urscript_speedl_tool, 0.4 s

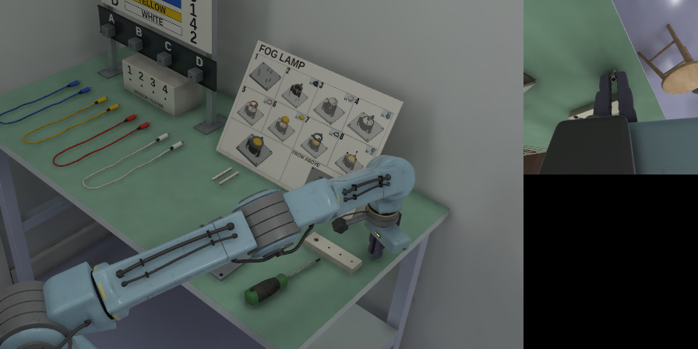R 291 984 1054, 0 100 -1, 48 -1 -88, 8. Base. Camera 1807, 3 60 80, 100 -5 0

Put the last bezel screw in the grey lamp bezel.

speedl(in_tool([-0.015, -0.008, -0.034, 0.00, 0.00, 0.02]), a=5)
rq_move(255)
set_base([0.000, 0.000, 0.000])
